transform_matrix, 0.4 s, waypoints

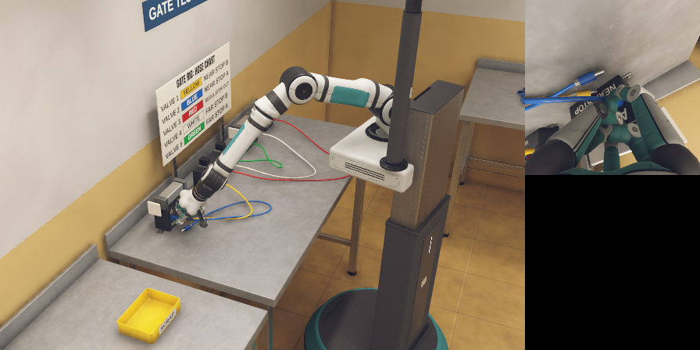R 568 545 907, 59 14 -79, 77 18 61, 25, tips 0 25 106, 9 -7 144, -16 -19 78, 4 -10 124, -10 -7 144. Base. Camera -717 1764 2131, 51 -69 -52, -80 -60 0
matrix: -0.223 0.772 0.595 0.568 0.975 0.175 0.138 0.545 0.003 0.611 -0.792 0.907; gripper: 0.025; thumb: 0.000 0.025 0.106; index: 0.009 -0.007 0.144; middle: -0.016 -0.019 0.078; ring: 0.004 -0.010 0.124; little: -0.010 -0.007 0.144
base: 0.000 0.000 0.000

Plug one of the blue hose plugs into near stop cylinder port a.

matrix: -0.222 0.768 0.601 0.562 0.975 0.172 0.140 0.543 0.004 0.617 -0.787 0.904; gripper: 0.031; thumb: 0.000 0.028 0.100; index: -0.009 -0.001 0.132; middle: -0.012 -0.017 0.093; ring: 0.013 -0.018 0.109; little: 0.008 -0.002 0.132
